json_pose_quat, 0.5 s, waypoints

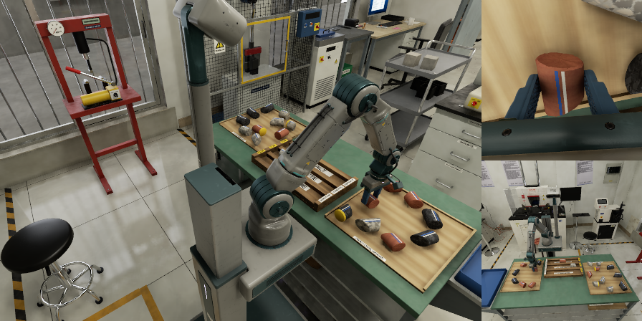R 508 -107 66, 0 0 -100, -99 16 0, 49. Base. Camera -386 -467 886, 46 65 -60, 81 -59 -1
{"arm": {"position": [0.508, -0.107, 0.066], "rotation": [0.001, -0.649, 0.761, -0.001], "gripper": 0.049}, "base": [0.000, 0.000, 0.000]}

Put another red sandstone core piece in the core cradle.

{"arm": {"position": [0.480, -0.017, 0.115], "rotation": [0.004, -0.369, 0.930, 0.001], "gripper": 0.038}}
